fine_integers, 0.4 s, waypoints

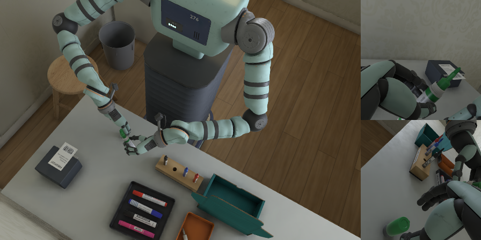R 417 -71 90, -1 2 -100, 29 96 1, 50, tips 12 8 104, 17 71 105, 4 71 105. L 474 2 143, -1 -84 -54, -100 1 0, 16, tips 13 -24 105, 19 -52 106, 4 -54 105. Base. Camera 803 296 1181, -44 -15 -89, -48 87 9
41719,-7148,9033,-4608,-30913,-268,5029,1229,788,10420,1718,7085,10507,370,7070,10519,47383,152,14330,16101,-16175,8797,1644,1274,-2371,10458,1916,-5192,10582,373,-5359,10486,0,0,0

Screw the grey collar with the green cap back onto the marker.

41742,-7167,7884,-4089,-31153,5,5062,1240,737,10444,1714,7101,10507,373,7089,10523,47360,139,14346,16089,-16170,8806,100,1550,-3968,9955,1768,-3978,10163,312,-4970,10316,-2,-1,-1
